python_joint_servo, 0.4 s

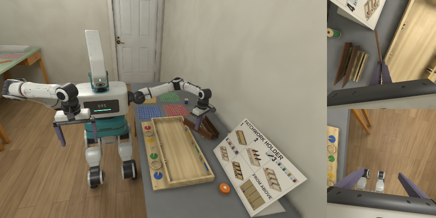R joints 135 22 -105 83 -50 98 -121, 430 -95 225, 0 0 -100, 0 -100 0, 128. L joints 27 106 -17 87 103 -101 20, 318 599 107, -1 0 -100, 45 -89 -1, 5. Torso joints 213. Base. Camera 1092 82 803, -80 27 -53, 28 96 7
right.servo_j([2.350, 0.383, -1.839, 1.456, -0.869, 1.711, -2.118])
right.gripper.move(0.128)
left.servo_j([0.472, 1.844, -0.302, 1.525, 1.804, -1.771, 0.341])
left.gripper.move(0.005)
torso.move(0.213)
base.move(0.000, 0.000, 0.000)

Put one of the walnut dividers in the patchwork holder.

right.servo_j([2.349, 0.384, -1.839, 1.456, -0.869, 1.710, -2.118])
left.servo_j([0.045, 1.834, 0.116, 1.535, 1.832, -1.744, 0.721])
left.gripper.move(0.000)
